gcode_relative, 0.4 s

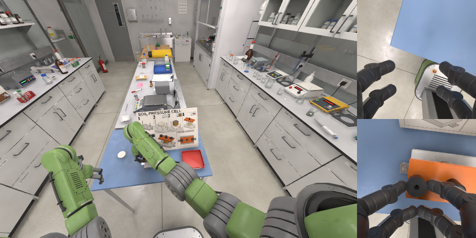R 512 154 97, 0 0 -100, 15 -99 0, 23, tips 18 -19 146, 18 20 147, -18 6 143, -18 -6 142. L 399 407 109, 0 0 -100, 33 -94 0, 56, tips 18 37 147, 18 -36 146, -18 -36 146, -18 36 146. Base. Camera 116 -8 774, 73 -9 -68, -12 -99 0

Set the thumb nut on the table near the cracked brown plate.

T1 G91 G1 X4.5 Y13.1 Z0.8 A-0.1 B0.1 C-46.5 S15.8
T1 M100 (thumb) 0.1 5.0 -1.9
T1 M100 (index) 0.0 -9.8 -5.2
T1 M100 (middle) 0.0 -1.5 0.2
T1 M100 (ring) 0.0 0.5 0.2
T2 G91 G1 X0.0 Y0.0 Z0.0 A0.0 B0.0 C0.0 S56.8
